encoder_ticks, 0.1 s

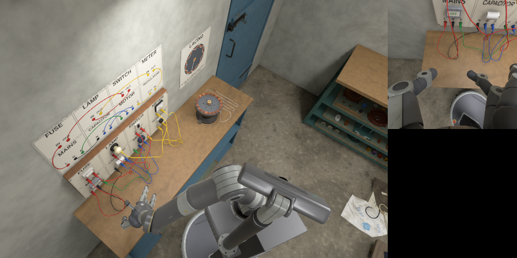R joints -86 21 -4 124 122 -33 29, 255 511 1092, 49 29 -82, 50 -86 0, 70, tips 0 -48 174, 30 125 157, 0 45 177, -30 125 157. Torso joints 886. Base. Camera -119 443 2381, 47 -26 -85, -38 -92 7
1072,2290,2004,3455,3439,1678,2374,70,0,-48,174,30,125,157,0,45,177,-30,125,157,886,0,0,2048

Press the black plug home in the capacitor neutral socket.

done
